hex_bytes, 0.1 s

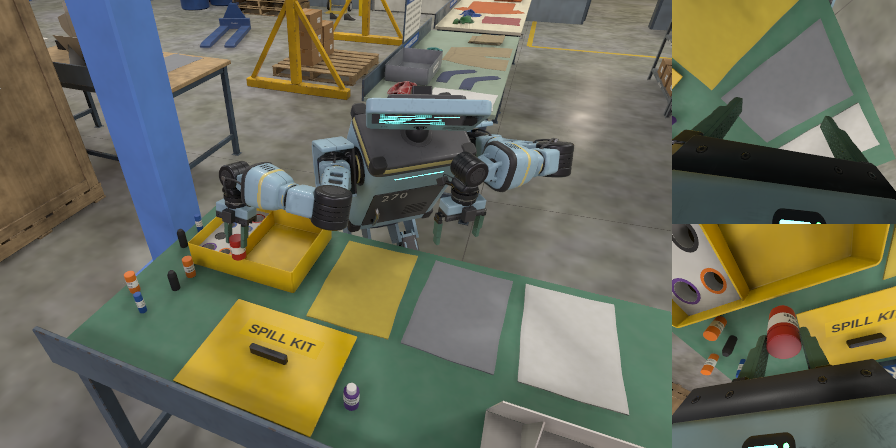R -306 814 1028, -10 98 -18, 90 1 -45, 43. L 325 749 962, 0 100 0, 96 0 29, 110. Base. Camera 996, -1 59 81, 100 1 0

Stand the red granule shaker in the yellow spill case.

9037887CE8087FD7E3A91800800800800800800000800800800
